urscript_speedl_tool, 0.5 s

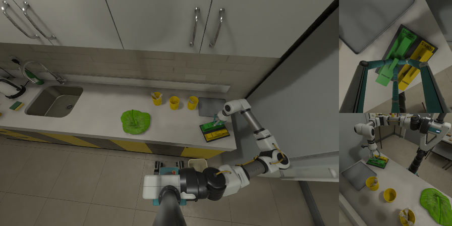R 399 926 401, -4 100 1, 28 2 -96, 14, tips 0 -16 199, 10 6 199, -11 6 199. Base. Camera 1005, -1 87 48, 100 1 0

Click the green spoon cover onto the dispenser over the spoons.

speedl(in_tool([-0.002, 0.000, 0.018, 0.00, -0.02, 0.02]), a=5)
rq_move(255)
set_thumb([0.000, 0.000, 0.000])
set_index([0.000, 0.000, 0.000])
set_middle([0.000, 0.000, 0.000])
set_base([0.000, 0.000, 0.000])
